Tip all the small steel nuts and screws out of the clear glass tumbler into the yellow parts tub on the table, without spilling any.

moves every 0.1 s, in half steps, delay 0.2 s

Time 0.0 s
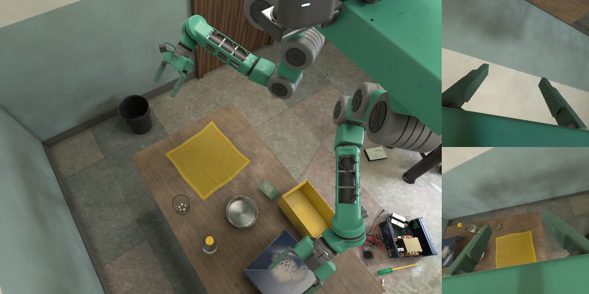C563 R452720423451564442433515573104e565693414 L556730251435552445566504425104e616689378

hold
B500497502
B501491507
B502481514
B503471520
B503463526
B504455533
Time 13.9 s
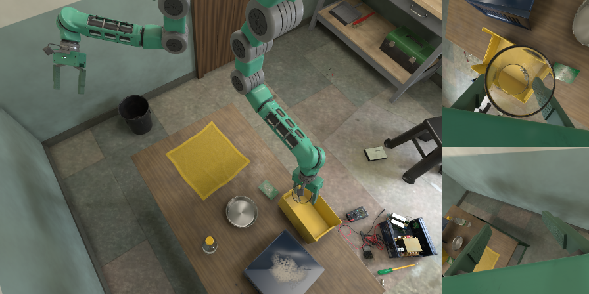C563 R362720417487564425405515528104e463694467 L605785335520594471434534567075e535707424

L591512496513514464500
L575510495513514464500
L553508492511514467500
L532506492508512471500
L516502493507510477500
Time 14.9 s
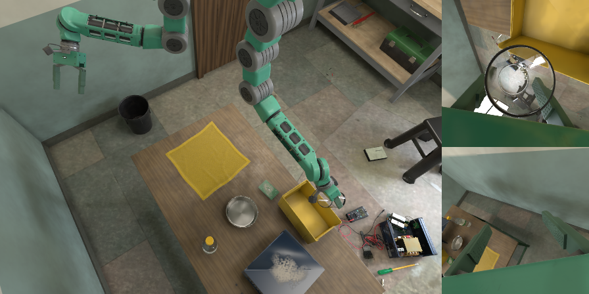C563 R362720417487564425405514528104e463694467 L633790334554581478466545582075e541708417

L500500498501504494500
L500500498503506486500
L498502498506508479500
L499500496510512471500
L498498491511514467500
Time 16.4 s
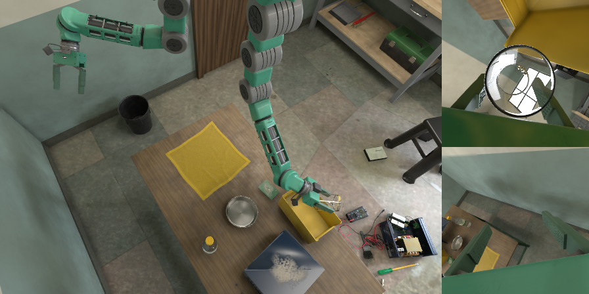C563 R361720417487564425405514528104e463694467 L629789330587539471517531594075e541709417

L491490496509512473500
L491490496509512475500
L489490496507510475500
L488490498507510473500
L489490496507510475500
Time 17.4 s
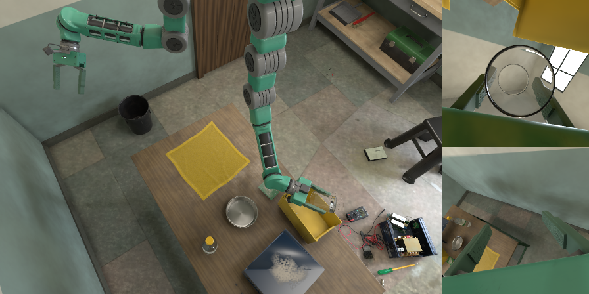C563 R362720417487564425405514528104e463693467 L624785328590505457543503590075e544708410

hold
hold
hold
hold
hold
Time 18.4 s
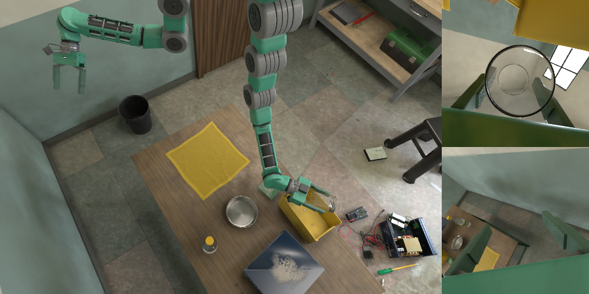C563 R361720417487564425405514528104e463693467 L624785328591507459541505591075e544709411

L514510503489486533500
L515510505489484533500
L516506503487486532500
L515506507487486532500
L511504508487486534500
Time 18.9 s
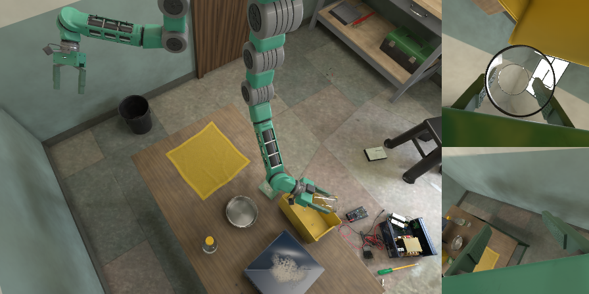C563 R362720417487564425405514528104e463693467 L628789329590530469524524594075e542708416

L505502505489486533500
L497500505489486533500
L482496507487486532500
L466494507487486532500
L447494508489486535500
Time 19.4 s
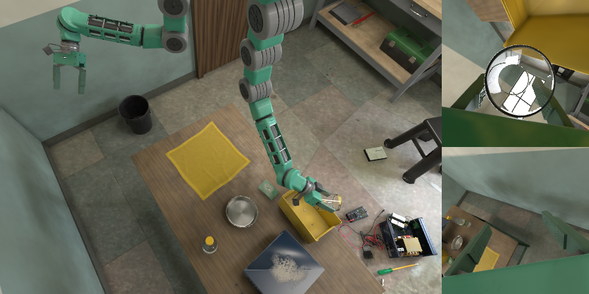C563 R362720417487564425405515528104e463693467 L629790331581554475503539592075e540708420

L433492507489486535500
L421488507489486533500
L409486508489486533500
L397484506489484533500
Re500498500 L391484507489486533500e497496544
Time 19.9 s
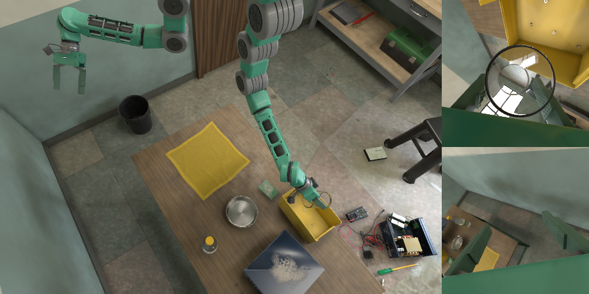C563 R362720417487564425405514528104e463693467 L612787333564574478478545586075e536706429

L387484506490486531500
L384486507490486531500
L383486503490488529500
L385486503491488527500
L385486501491488527500
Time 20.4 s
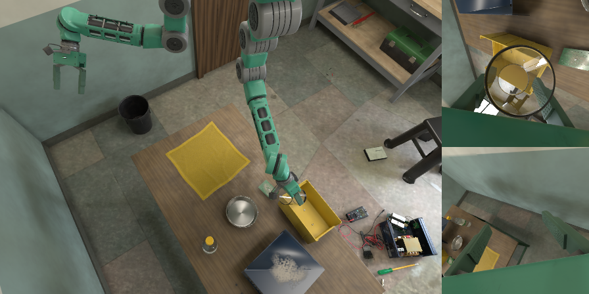C563 R362720417487565425405514528104e463693467 L583783335543587476454544578075e538704440

L384488501491488527500
L384488501493488525500
L385490501493490525500
L382494499491490525500
L382496499491488527500
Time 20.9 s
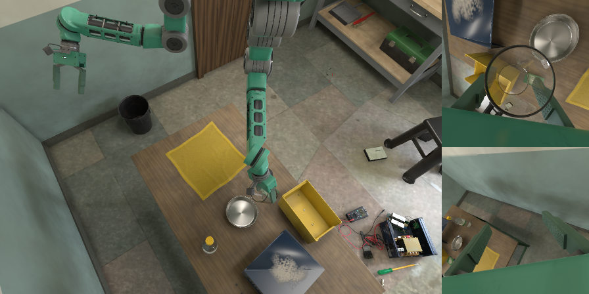C563 R362720417487565425405514528104e463693467 L552779335525593473438537569075e546701445

L382498499491488527500
L384502497493488527500
L382506497493488527500
L382508497491488527500
L382514499490488529500
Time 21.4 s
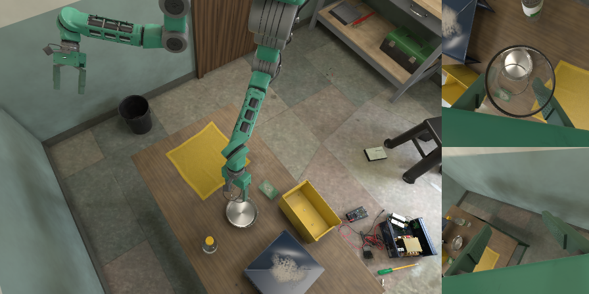C563 R362720417487565425405514528104e463693467 L521779334505594467424525559075e553702441

L384520497490488531500
L387528496490488531500
L389536496491488527500
L394546497491490523500
L402556499494492519500
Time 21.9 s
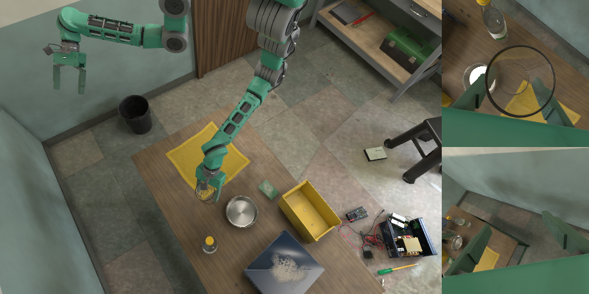C563 R362720417487565425405514529104e463693467 L491784333486590458413509549075e555704432

L416570501495494513500
L430584502
L451596502
L467602500
L485602501
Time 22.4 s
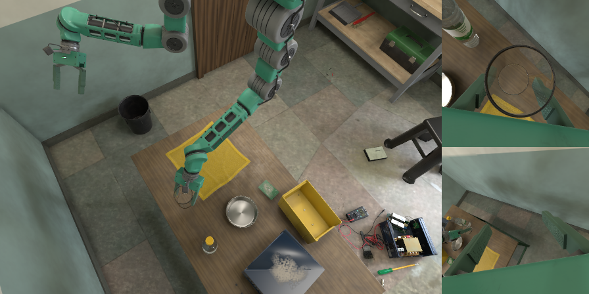C563 R362720417487565425405514529104e463693467 L468802333478585453410501544075e545708418

L498594502
L502574502
L502552502
L500530500e470488476
L502518500e481490484
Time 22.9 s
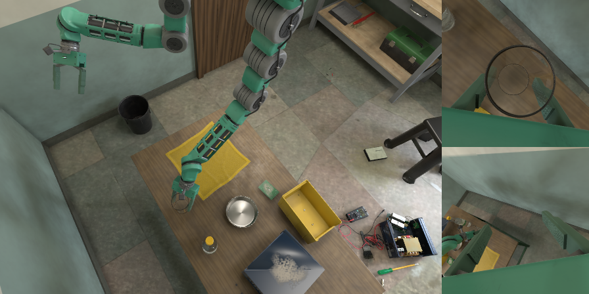C563 R362720417487564425405514529104e463693467 L465825333477585453410501544075e533708408

Le493496495
hold
hold
L502504502502500500515
hold
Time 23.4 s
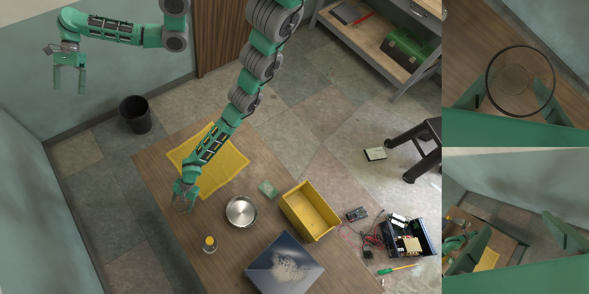C563 R362720417487564425405514528104e463692467 L465828333477585453410500544075e531707406

hold
hold
L500500500
hold
L502498500500500500514
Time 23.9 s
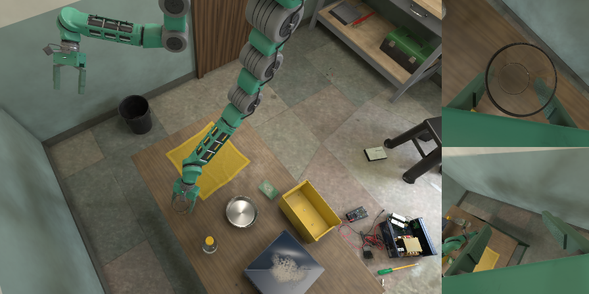C563 R362720417487564425405515528104e463692467 L465829333477585453410500544090e531707406

L505490507
L507474514
L513450527
L519424538
L522408545
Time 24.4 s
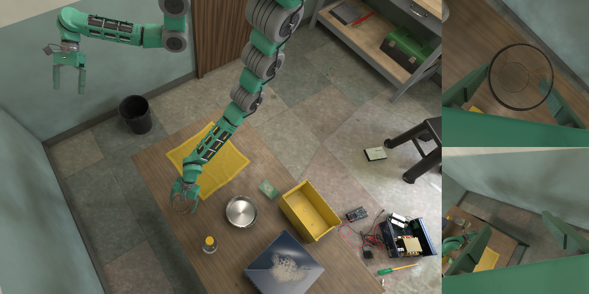C563 R361720417487564425405515528104e463692467 L466825335477586454410500544104e538708412

L522402543
L517404536
L514414529
L508436520
L506460511
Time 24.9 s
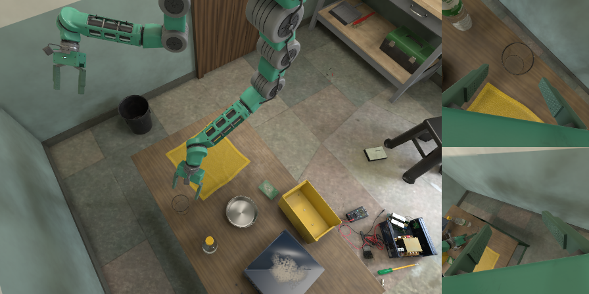C563 R362720417487565425405515528104e463692467 L472801346477586454410500544104e557705426

L503482505
hold
hold
hold
hold
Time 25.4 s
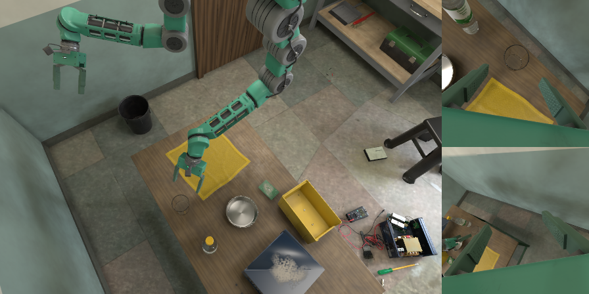C563 R362720417487564425405515528104e463692467 L473793348477585454410500544104e560704428

hold
hold
hold
hold
hold
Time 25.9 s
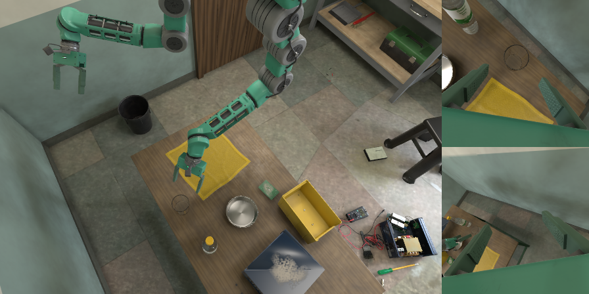C563 R362720417487564425405514528104e463692467 L473793348477585453410500544104e560704428

hold
hold
hold
hold
hold
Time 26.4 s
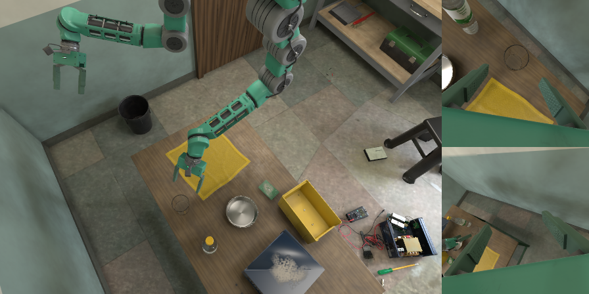C563 R362720417487564425405514528104e463692467 L473793348477585453410500544104e560704428

done
